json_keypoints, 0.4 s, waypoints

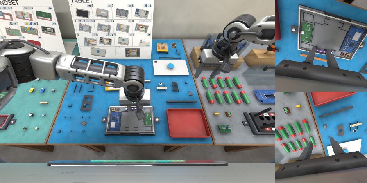R 445 -290 112, 0 0 -100, 4 100 0, 58. L 327 11 32, 0 0 -100, 0 100 0, 35. Base. Head 0 58. Camera 109 0 519, 53 0 -85, 0 -100 0
{"right": {"points": [444.5, -289.6, 231.7, 443.5, -328.8, 111.8, 446.2, -251.0, 111.6]}, "left": {"points": [326.6, 10.9, 152.0, 326.8, 38.1, 32.0, 327.0, -16.9, 32.1]}, "base": [0.0, 0.0, 0.000], "head": [0.000, 1.013]}

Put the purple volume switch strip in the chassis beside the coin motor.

{"left": {"points": [326.5, 9.7, 147.1, 326.7, 45.3, 27.3, 326.9, -24.6, 26.9]}, "head": [0.000, 1.011]}
